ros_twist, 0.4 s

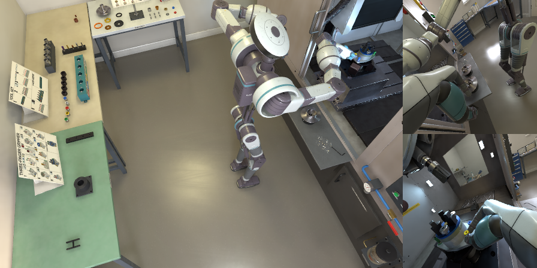R 806 182 291, 86 1 -51, 1 -100 0, 0, tips 22 49 153, 24 76 155, 9 56 79. L 372 419 213, 5 1 -100, -6 100 1, 19, tips 22 -31 153, 23 -85 155, 9 -55 93. Base. Camera -615 -1071 1805, 11 52 -84, 96 -28 -5

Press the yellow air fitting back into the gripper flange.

right_twist: {linear: {x: 0.001, y: -0.001, z: -0.005}, angular: {x: 0.00, y: 0.00, z: 0.00}}
right_gripper: {position: 0.000}
right_thumb: {thumb_x: 0.000, thumb_y: 0.000, thumb_z: 0.000}
right_index: {index_x: 0.000, index_y: 0.000, index_z: 0.000}
right_middle: {middle_x: 0.000, middle_y: 0.000, middle_z: 0.000}
left_twist: {linear: {x: 0.000, y: 0.000, z: 0.000}, angular: {x: 0.00, y: 0.00, z: 0.00}}
left_gripper: {position: 0.019}
left_thumb: {thumb_x: 0.000, thumb_y: 0.000, thumb_z: 0.000}
left_index: {index_x: 0.000, index_y: 0.000, index_z: 0.000}
left_middle: {middle_x: 0.000, middle_y: 0.000, middle_z: 0.000}
cmd_vel: {linear: {x: 0.000, y: 0.000}, angular: {z: 0.000}}
